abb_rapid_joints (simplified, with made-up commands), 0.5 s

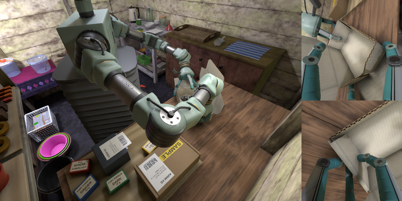R joints 65 56 -78 102 107 -93 48, 472 -298 857, 1 13 -99, 91 41 7, 17, tips 0 -17 144, 19 12 145, -9 -3 139. L joints 58 21 -78 83 119 -51 17, 489 -109 882, -8 -84 -53, -84 34 -43, 142, tips 0 87 144, 68 -39 148, -78 -46 142. Torso joints 396. Base. Camera 203 -729 1435, 6 73 -68, 99 -15 -6
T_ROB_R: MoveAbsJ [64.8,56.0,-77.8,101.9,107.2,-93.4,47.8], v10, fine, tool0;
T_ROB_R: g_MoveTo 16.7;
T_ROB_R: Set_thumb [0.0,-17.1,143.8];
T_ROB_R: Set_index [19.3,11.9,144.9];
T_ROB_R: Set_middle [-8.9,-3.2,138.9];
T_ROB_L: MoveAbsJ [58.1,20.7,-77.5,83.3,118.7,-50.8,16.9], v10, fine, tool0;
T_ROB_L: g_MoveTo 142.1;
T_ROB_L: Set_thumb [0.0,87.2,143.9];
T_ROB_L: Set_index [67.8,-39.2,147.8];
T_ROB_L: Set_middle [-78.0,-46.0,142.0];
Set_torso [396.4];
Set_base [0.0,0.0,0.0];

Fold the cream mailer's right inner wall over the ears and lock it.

T_ROB_R: MoveAbsJ [62.0,58.1,-74.7,100.3,109.4,-88.0,40.7], v30, fine, tool0;
T_ROB_R: g_MoveTo 1.4;
T_ROB_R: Set_thumb [0.0,-0.3,134.6];
T_ROB_R: Set_index [-9.7,-5.6,125.9];
T_ROB_R: Set_middle [6.0,-3.1,130.0];
T_ROB_L: MoveAbsJ [58.1,20.7,-77.6,83.3,118.7,-50.7,17.0], v10, fine, tool0;
T_ROB_L: g_MoveTo 135.0;
T_ROB_L: Set_thumb [0.0,80.8,146.3];
T_ROB_L: Set_index [65.3,-37.8,148.4];
T_ROB_L: Set_middle [-69.1,-38.3,146.8];
